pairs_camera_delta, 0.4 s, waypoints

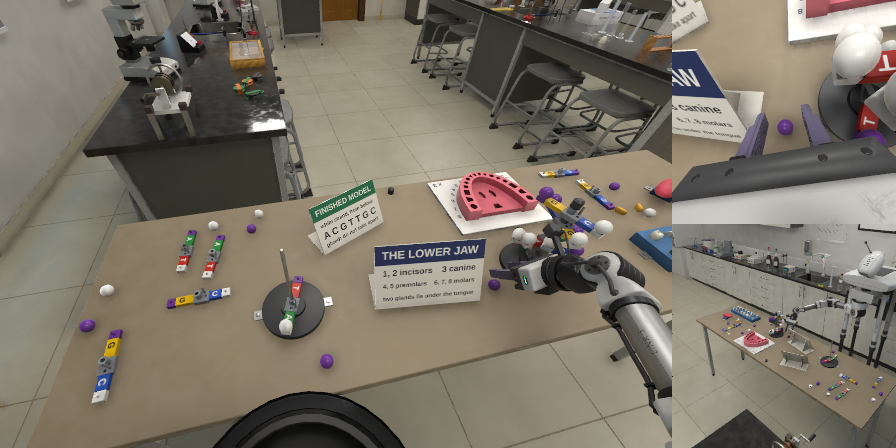R 408 111 714, -26 11 96, 93 -25 28, 47. Base. Head -13 46. Camera 655, 0 -70 -72

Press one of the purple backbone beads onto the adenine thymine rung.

position x=-1 y=+9 z=+4 rotation rx=+0.2 ry=+0.0 rz=-0.1 | base forward=+0 left=+0 turn_left=+0.0 | head pan=+0.1 tilt=+0.0
